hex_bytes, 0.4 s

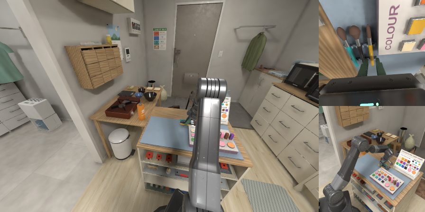R 227 584 687, -40 91 7, -19 0 -98, 22. Base. Camera 639, 0 52 85, 100 0 0

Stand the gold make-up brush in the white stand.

85F7FD8DD800800800CD8800800800
